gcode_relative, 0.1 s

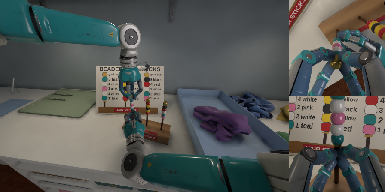R 510 54 100, 99 17 0, 12 -70 -70, 4, tips 0 -8 121, 10 0 122, 0 9 122, -10 0 122. L 518 55 197, 1 0 -100, -6 -100 0, 11, tips 0 12 122, 13 0 122, 0 -12 122, -11 0 123. Base. Head 0 30. Camera 167 0 402, 87 0 -50, 0 -100 0

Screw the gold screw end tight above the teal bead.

T1 G91 G1 X0.0 Y0.0 Z0.0 A0.0 B0.0 C0.0 S0.0
T2 G91 G1 X0.0 Y0.0 Z0.0 A0.0 B0.0 C-11.9 S0.0
